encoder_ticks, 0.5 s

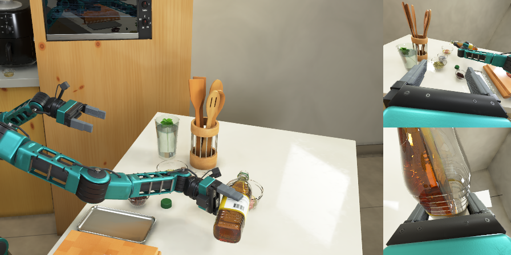R joints 40 70 -50 56 -11 -73 -160, 390 -826 1007, -3 -100 -3, -9 -3 100, 77. L joints 51 -6 -60 103 -150 47 18, 394 -261 1113, 34 -93 -17, -94 -34 0, 94. Torso joints 205. Camera -664 -1375 1877, 73 50 -46, 58 -82 3
2507,2848,1481,2683,1925,1218,224,77,2630,1985,1360,3224,345,2585,2254,94,205

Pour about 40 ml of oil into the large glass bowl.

2506,2847,1484,2684,1925,1217,230,67,2630,1986,1360,3227,344,2585,2254,94,205
